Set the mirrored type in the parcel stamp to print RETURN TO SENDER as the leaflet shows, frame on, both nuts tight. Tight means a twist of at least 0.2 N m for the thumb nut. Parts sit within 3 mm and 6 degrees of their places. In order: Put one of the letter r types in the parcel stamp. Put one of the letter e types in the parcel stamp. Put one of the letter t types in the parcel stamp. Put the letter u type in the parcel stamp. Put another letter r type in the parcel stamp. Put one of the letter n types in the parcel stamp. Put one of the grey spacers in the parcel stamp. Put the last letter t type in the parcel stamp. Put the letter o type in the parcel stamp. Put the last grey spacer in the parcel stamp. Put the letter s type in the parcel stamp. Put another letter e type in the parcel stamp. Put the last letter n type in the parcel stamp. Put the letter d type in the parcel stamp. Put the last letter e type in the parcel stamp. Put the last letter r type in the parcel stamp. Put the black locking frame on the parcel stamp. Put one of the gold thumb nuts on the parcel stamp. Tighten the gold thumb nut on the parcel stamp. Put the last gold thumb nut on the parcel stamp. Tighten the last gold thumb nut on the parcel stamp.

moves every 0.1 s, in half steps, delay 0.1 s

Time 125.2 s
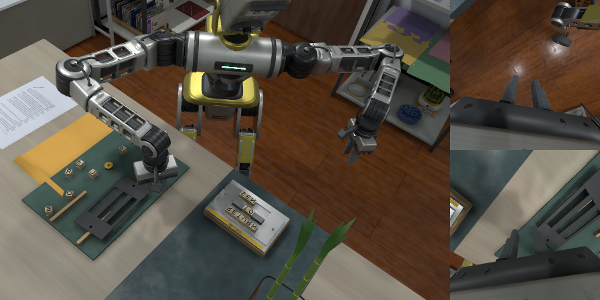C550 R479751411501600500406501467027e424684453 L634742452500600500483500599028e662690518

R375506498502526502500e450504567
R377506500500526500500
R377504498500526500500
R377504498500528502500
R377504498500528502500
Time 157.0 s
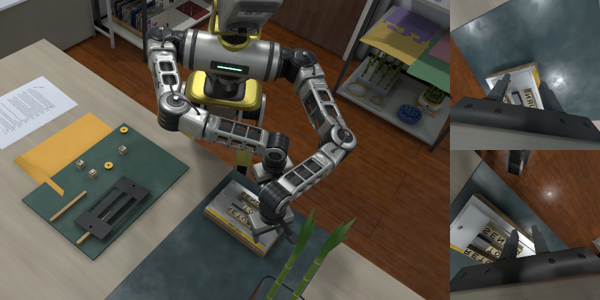C550 R566751420512599505593487534028e492693438 L561751380513599505407514466060e607702430

B503500436
B503500431
L498500500 B503500426
B503499423
B504499421
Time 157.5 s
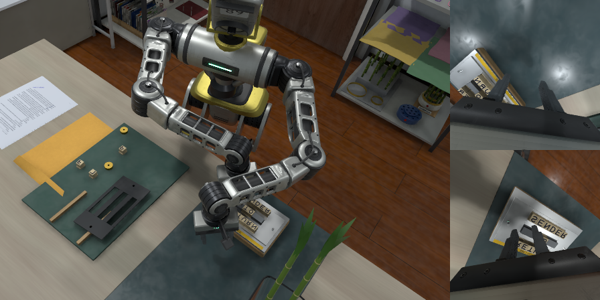C550 R539751413513599501599487509028e473693449 L524751376514599501401514491060e582702413

B504500420
B503500419
R500500502 B503500420
B503500422
B503500425
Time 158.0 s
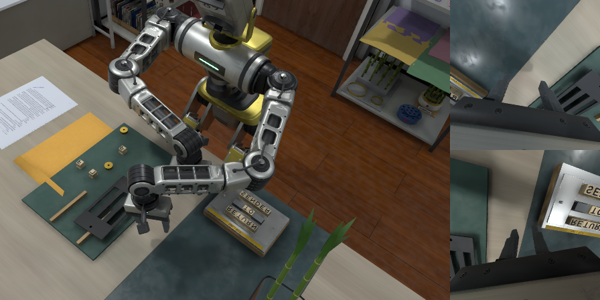C550 R507751414513599497597487479028e454693468 L481751383514599497403514521060e547702401

B503500429
B503500433
B503499439
B503499446
B502500453
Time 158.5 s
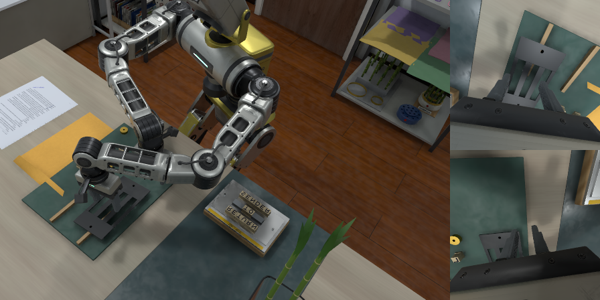C550 R481751423512599494588487455028e443693489 L448751399512599494412514545060e516702399

R502500498 L502500498 B501500461
B501500469
B501500478
B501500487
R500500498 L502500498
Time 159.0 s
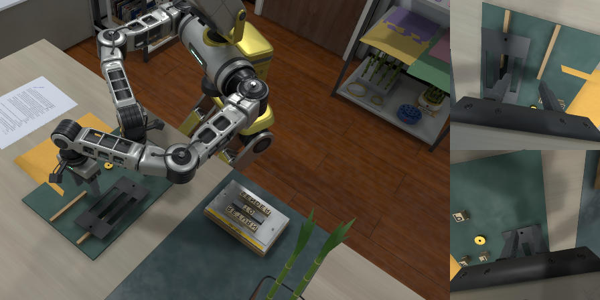C550 R469751429511599493582487444028e440693501 L434751409511599492418514555060e499702402

hold
hold
hold
L499500490
L502500474
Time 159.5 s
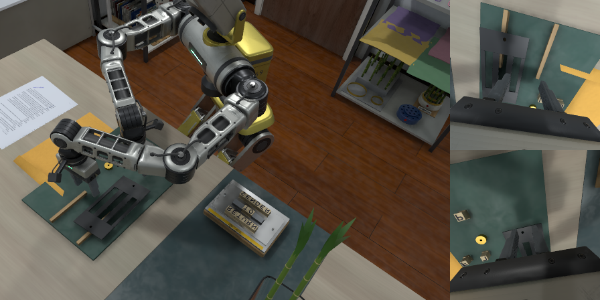C550 R469751429511599493582487444028e440693501 L434751409511599492418514556060e499702402

L503500452500498500500
L502500432
L501500411500498500500
L502502401
L505514414500498500500
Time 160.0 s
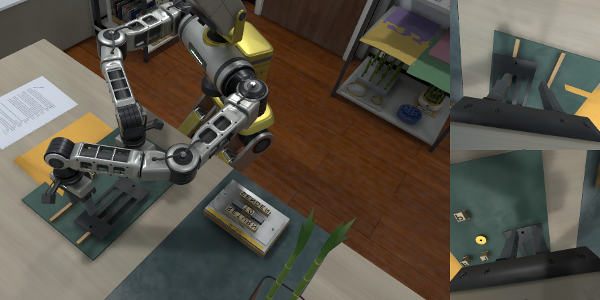C550 R469751429511599493582487444028e440693501 L434751392512599493417514554060e500701401

L503526438
L501530468
L499524490
L500514500
hold
